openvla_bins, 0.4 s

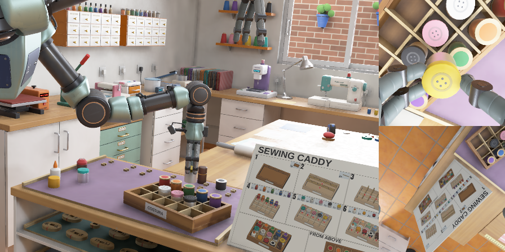R 145 -211 1131, -8 98 21, -20 -22 95, 126, tips 0 -75 146, 12 74 147, -12 74 147. L 7 129 1494, -7 97 21, 2 -21 98, 33, tips 0 26 145, 12 -24 146, -12 -23 146. Base. Camera 1436, 7 -97 -21

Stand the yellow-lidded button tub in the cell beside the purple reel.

128 128 128 128 128 128 255 128 128 128 128 128 128 128 128 128 155 158 80 128 128 128 37 128 128 128 128 128 128 128 128 128 128 128 128
